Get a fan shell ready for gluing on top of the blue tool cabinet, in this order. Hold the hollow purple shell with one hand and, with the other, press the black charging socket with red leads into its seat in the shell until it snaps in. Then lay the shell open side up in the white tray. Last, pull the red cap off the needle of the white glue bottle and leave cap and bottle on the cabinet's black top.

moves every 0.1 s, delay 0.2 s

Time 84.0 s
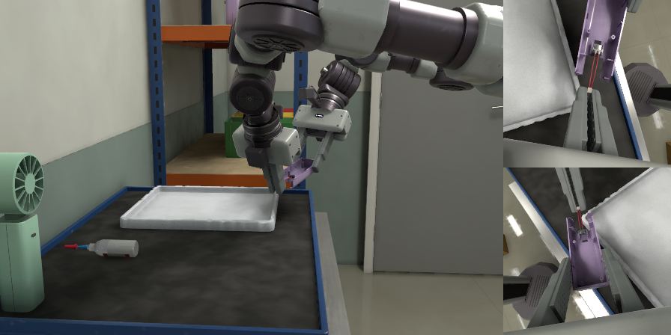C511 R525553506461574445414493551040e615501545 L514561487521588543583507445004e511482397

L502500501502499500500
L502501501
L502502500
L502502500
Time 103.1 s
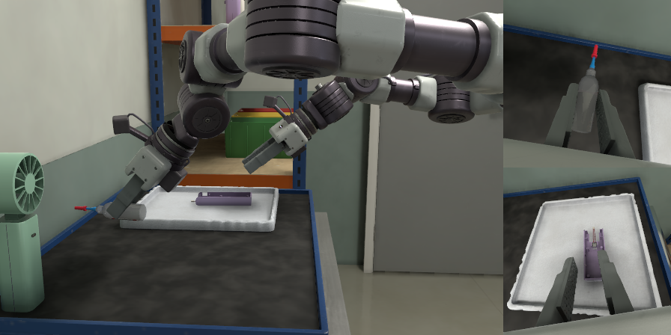C511 R495555521421561493487493599025e612518540 L446558453436575518524498597025e514489384

R510490495505490501500 L526480516499520502500
R510490494505490501500 L526481516500520502500
R511491494504490500500 L526483515500520501500
R512492494504490500500 L525485515499520501500
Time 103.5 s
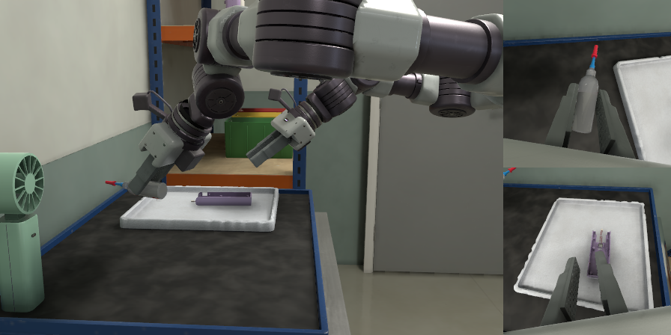C511 R498551518421560486471486595024e615514544 L456550460442574535553501585025e517490376

R512492494504490500500 L525487515499520501500
R513493495505490500500 L526487516500520502500
R514493494505489500500 L527489516500519502500
R515494494504489500500 L527491515500519502500
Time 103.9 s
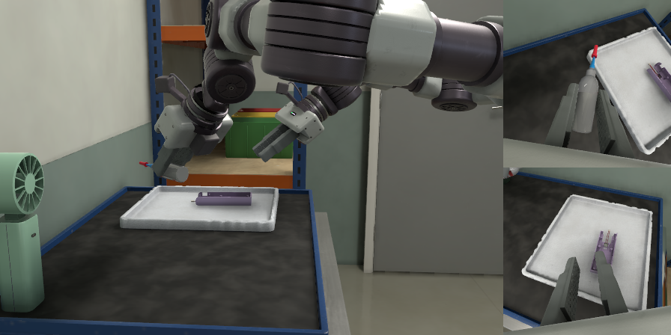C511 R502548516424561479460481590024e616512546 L464545465452573548572502570025e518491373

R516494495504490500500 L527493515500520501500
R517494495504490500500 L527495514500520501500
R517494495504489500500 L527497514500520501500e500496501
R517495495504489499500 L527499514500520502500
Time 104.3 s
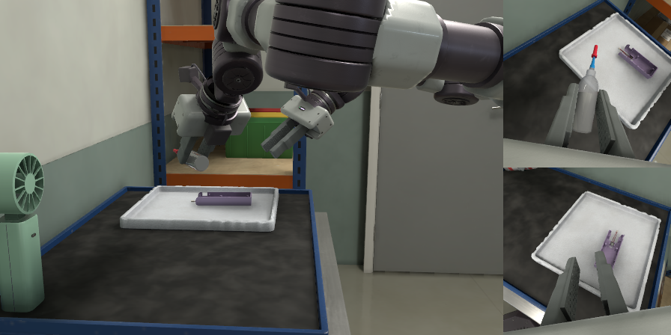C511 R508545514428563471446474580024e620508549 L476541473467572560590505544025e519492371

R518495495504490499500 L527500514500520502500
R520495495504490499500 L528503514500520502500
R521497496503489499500 L528504513500519501500
R521496496503489498500 L528506513500519501500
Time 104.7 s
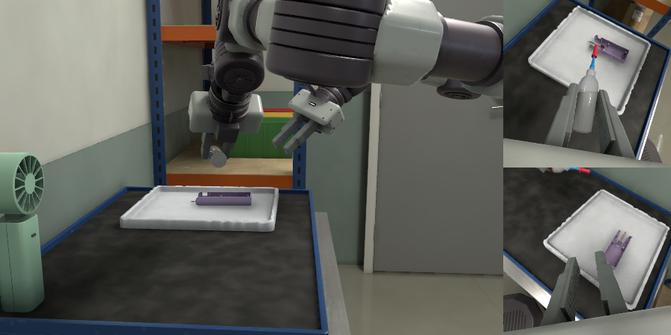C511 R515544512433565465435470570024e622505551 L486541478483572567598507517025e519491372

R520497496503490498500 L527507513500520501500
R518499495503490499500 L527509513500520502500
R514502495503491499500 L527510513501520502500
R510503495502493499500 L527511512501520501500
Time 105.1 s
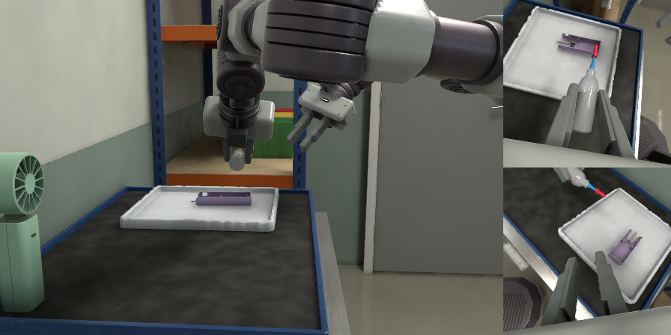C511 R522543511440568459425469558024e625502553 L497544484501572569599509490025e517490376

R505504494501496499500 L526512511500519501500
R501506494 L527513511500519501500
R498507494 L528514511501520501500e493494524
R495508494 L526513511501519501500e493494525
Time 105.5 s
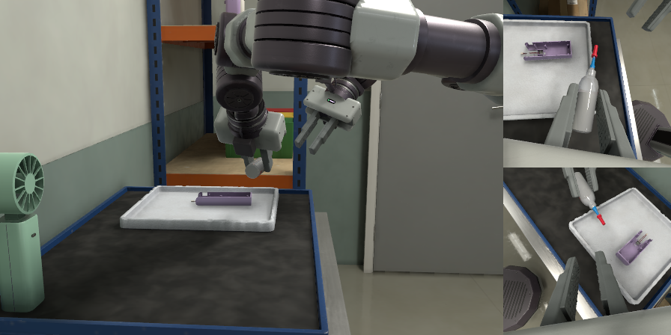C511 R525544508444570455420468551024e624502553 L507550489518572567592511463025e514489383

R494509493 L516507507501512501500e495497517
R494509493 L507502502e497501507
R497506495 L502499499500500500500
L502499498
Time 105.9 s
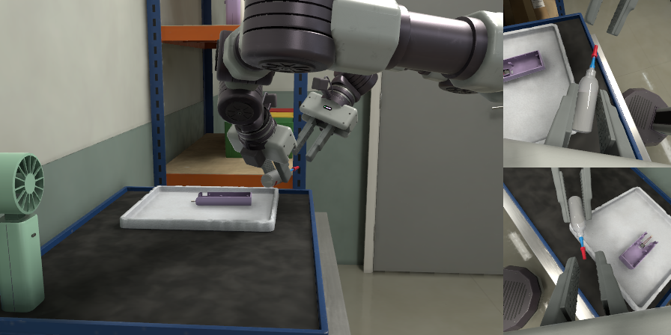C511 R523548506444570455420469550024e622503552 L515554493531572562582513444025e512488389

hold
hold
hold
hold
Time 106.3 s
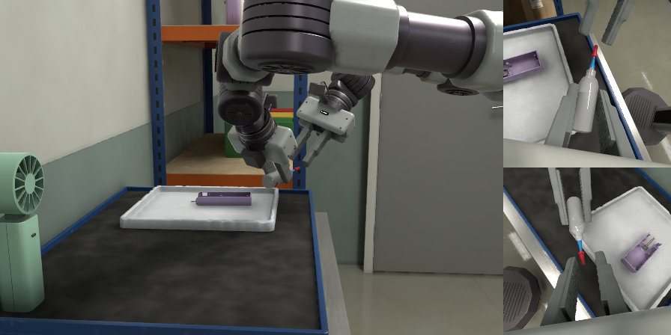C511 R522549505444570455420468550024e621504551 L515554493531571562582513444025e512488389

hold
R501498499
hold
hold
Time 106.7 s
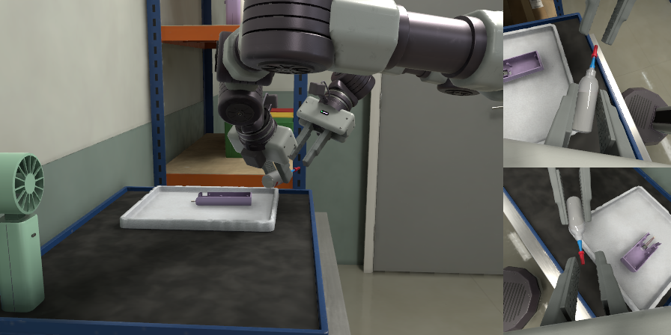C511 R522549505444570455420469551024e621504551 L515554493531572562582513444025e512488389

hold
R498504496
R494509493
R492512491
R492511492
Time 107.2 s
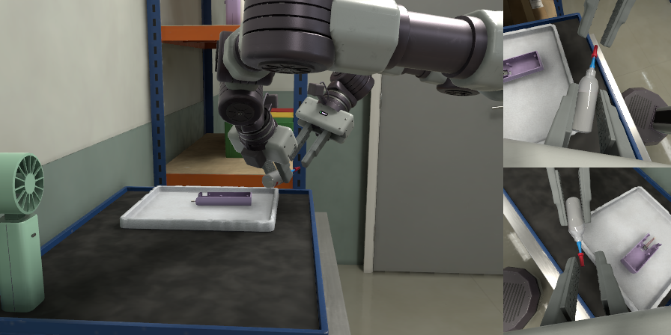C511 R521551504444570455420469551024e621504550 L515554493531572562582513444025e512488389

R496507495
R500502498
hold
R502499500500500500476
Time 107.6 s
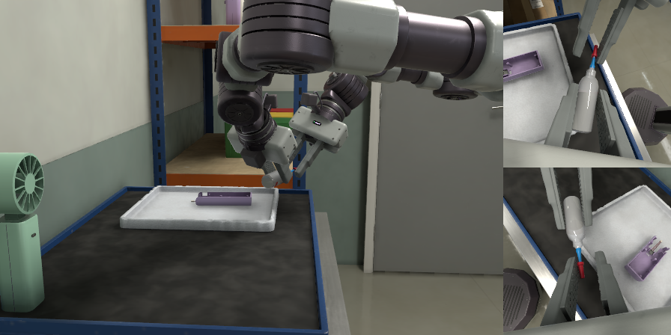C511 R517554502445570455420469550024e618507547 L515554493531572562582513444025e512488389

hold
hold
hold
R501498502500501501500
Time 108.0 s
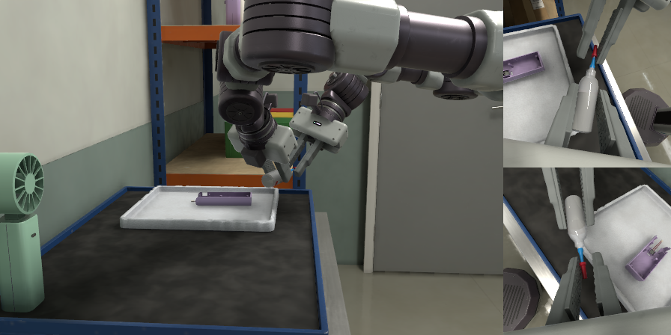C511 R518555501445570455419469550010e617507547 L515554494530571563583513446025e512488388

hold
hold
R500497502
hold
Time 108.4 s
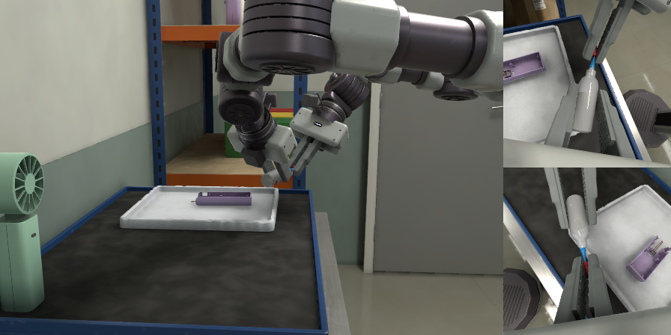C511 R518555501445570455419469550006e618507547 L515554494530571564583513446025e512488388

hold
R503497506
R506497511
R511496519
R514496523
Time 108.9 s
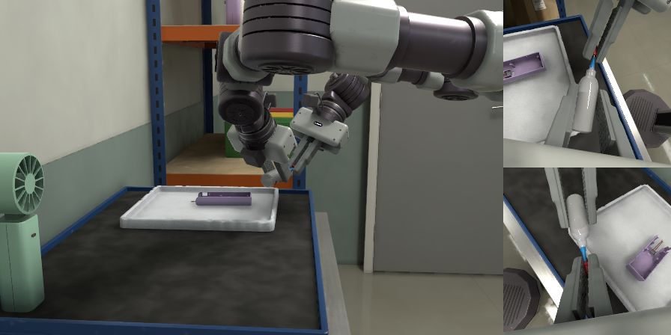C511 R519555503445570455419469550006e619507548 L515554494530571564583513446025e512488388

R511497517
R506498507
hold
hold
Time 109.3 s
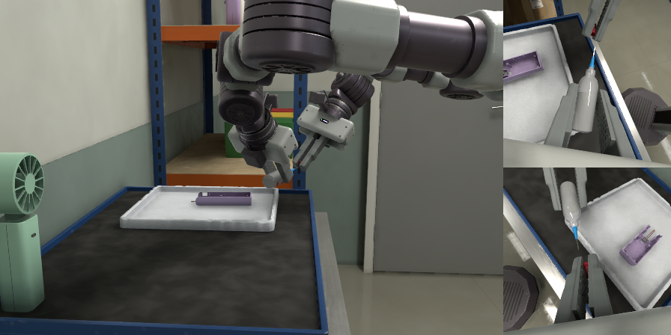C511 R522554509444570455420468551006e623507552 L515554493531572562582513444025e512488389

hold
R504498503500501499500 L495500492500498500500
R504495502499503498500 L486501484499495500500
R496489487497508497500 L477503477499490498500
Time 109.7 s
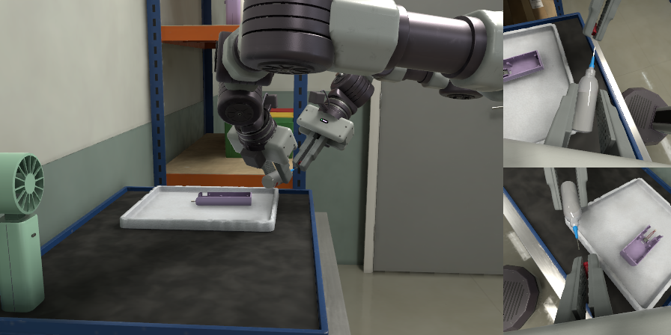C511 R522554509444570455420469551006e623506552 L515554493531572562582513444025e512488388

R486484469496513495500 L471506474498485497500
R481486458495515494500e470498475 L469508471497482497500
R481491456495516494500 L469509469497481497500
R484500456494516495500 L471509468497481496500
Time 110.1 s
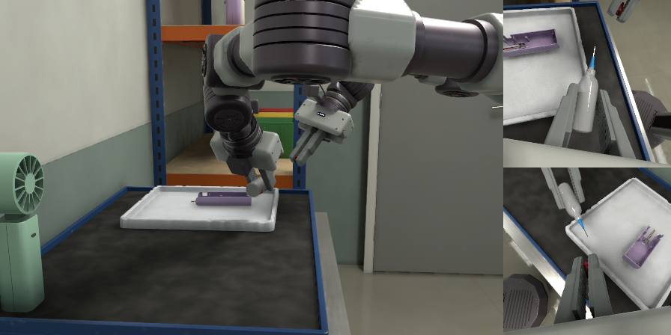C511 R518549500443572460427477564006e616504546 L503557482521572566592508461025e516492378

R486506457493516496500 L473508468498481496500
R488516457493516497500 L475509466498481496500
R489522458493515498500 L477511465497481496500
R491527459493514498500 L480514466497483496500
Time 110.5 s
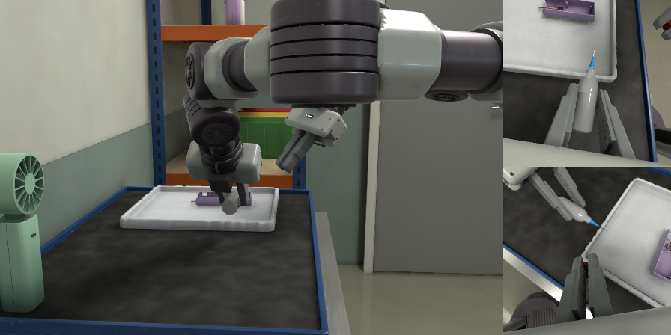C511 R512551484440573466440487579006e609506538 L493560470510573567599502484025e519496371

R493529462493514499500 L484516471498486497500
R496531469494512499500 L491521482499491499500
R498531476495508500500 L497524493
R500528488497504500500 L501521499
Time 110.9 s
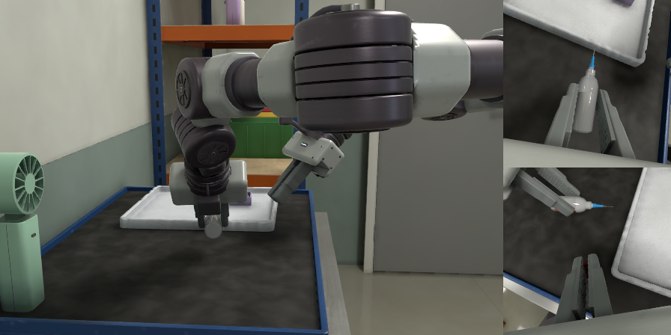C511 R507562468436572472457497590006e602516527 L484567457499575566600497506025e524501362

R501525496 L502515500
R502519500 L502507500500500500500
R502513500
R502506500
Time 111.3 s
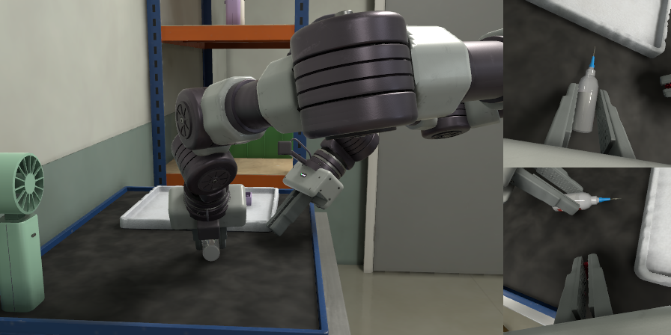C511 R507575463435571473462501592006e602526522 L484575456497575566600497507025e524502362

hold
hold
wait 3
L501499501
hold
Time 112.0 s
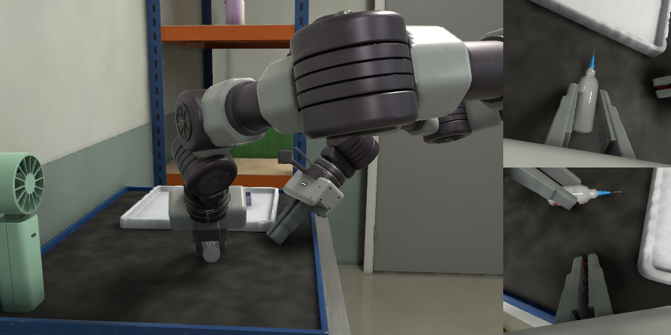C511 R507577463435571473462501592006e602527522 L484575456498575566600497507025e524502362

hold
L502499500
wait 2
R502499500500500501512 L502499500500500500522
hold
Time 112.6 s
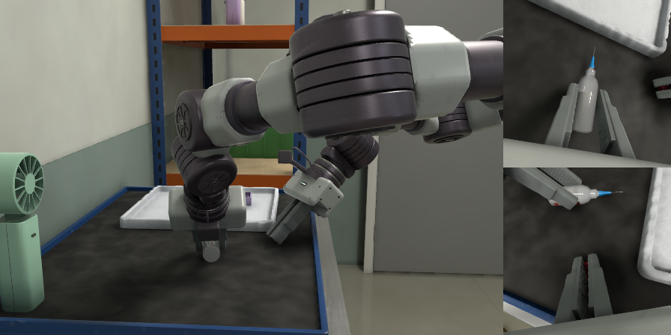C511 R507577463435571473462500592006e602527522 L484575457497575566600497507025e524502363

hold
hold
hold
hold
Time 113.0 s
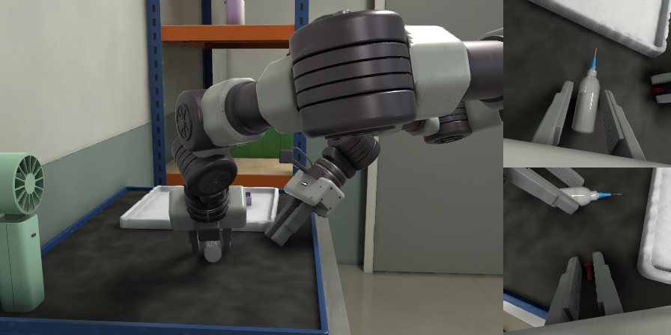C511 R507577463434570473462500592018e603527522 L484575457498575566600497507043e524502363

hold
hold
R505486501 L501485496
R508472503500500500540 L501471493500500500522
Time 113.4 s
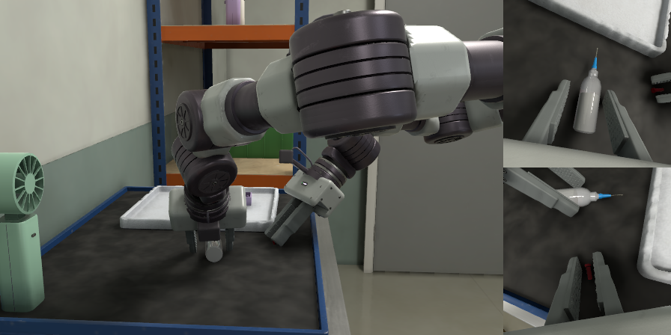C511 R507577463434570473462500592018e603527522 L484575457498575566600497507047e524502363

R511463503500500500540 L502463491
R513463503500500500540 L503462489
R514461504501500500540 L503460487
R515460506500500500536 L502458486
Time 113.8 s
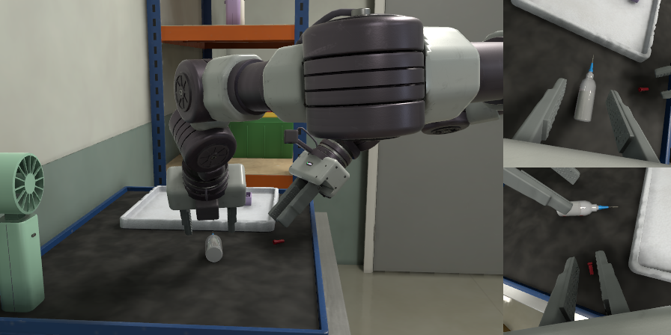C511 R510566464434570473462500593029e603523525 L484565454497575566600497508062e526502360

R517458506e500476507 L502457485
R516461506500500499500e500478506 L502460486
R511473503 L503473491
R505489501 L502489496
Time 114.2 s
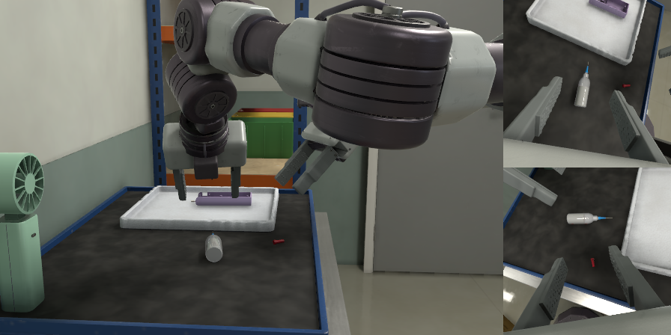C511 R516550467434570473462500593065e603513529 L484548448497575566600497508069e528502357

hold
hold
L502499501
hold
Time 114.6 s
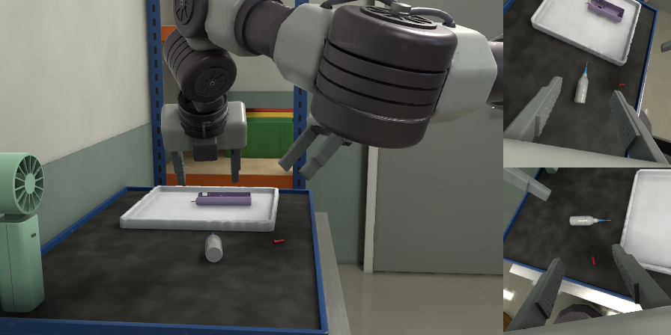C511 R517546467435571473462500593070e603509530 L484544446498575566600497507069e528501357

hold
hold
hold
hold
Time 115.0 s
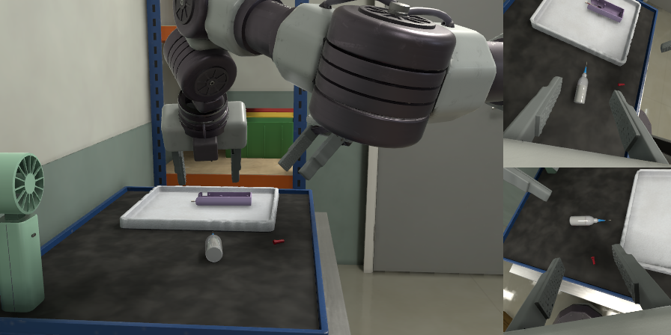C511 R517546467435571473462500593070e603509530 L484543446498575566600497507069e528501357

hold
hold
hold
hold
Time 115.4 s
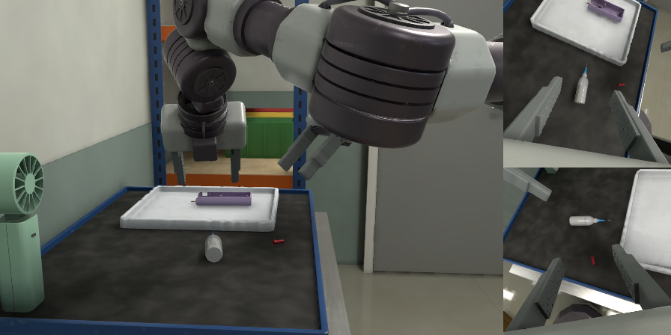C511 R517546468435571473462500593070e603509530 L484544446498575566600497507069e528501357

hold
hold
hold
hold
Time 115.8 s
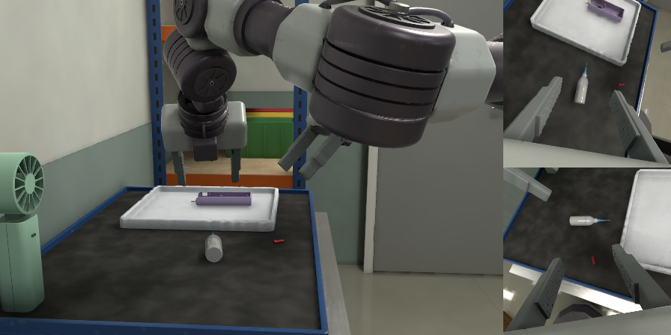C511 R517546468435571473462500593070e603509530 L484544446498575566600497507069e528501357

done
